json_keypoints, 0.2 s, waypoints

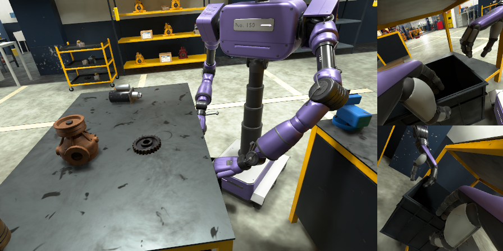R 440 -225 541, 29 13 -95, 85 41 32, 64, tips 26 37 218, 37 127 220, 7 127 220, -22 128 213, -48 132 191. L 590 57 517, -23 -30 -93, -53 84 -14, 64, tips 26 -37 218, 37 -127 220, 7 -127 220, -22 -128 213, -48 -131 191. Camera 1525 625 1539, -65 -57 -50, -63 77 -7
{"right": {"points": [405.4, -240.0, 654.9, 404.5, -242.0, 527.9, 475.8, -207.6, 554.3], "thumb": [26.2, 37.3, 217.6], "index": [36.6, 126.8, 219.6], "middle": [7.1, 127.2, 219.7], "ring": [-21.7, 127.9, 212.8], "little": [-48.0, 131.7, 191.4]}, "left": {"points": [617.9, 93.0, 627.7, 567.9, 92.0, 510.9, 612.1, 22.0, 522.5], "thumb": [26.3, -37.0, 218.0], "index": [37.1, -126.9, 219.5], "middle": [7.2, -126.7, 219.7], "ring": [-21.8, -127.9, 212.6], "little": [-47.9, -130.9, 191.1]}}

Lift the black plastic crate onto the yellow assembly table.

{"right": {"points": [407.3, -237.6, 656.0, 407.2, -238.5, 528.9, 478.8, -204.9, 556.1], "thumb": [26.1, 37.0, 217.6], "index": [36.6, 127.0, 219.6], "little": [-47.9, 131.6, 191.4]}, "left": {"points": [637.3, 113.3, 668.8, 583.0, 111.4, 553.8, 632.2, 43.4, 562.6], "thumb": [26.5, -36.2, 218.0], "index": [37.0, -127.3, 219.5], "middle": [7.3, -127.0, 219.6], "ring": [-21.8, -128.2, 212.6], "little": [-48.0, -131.2, 191.1]}}
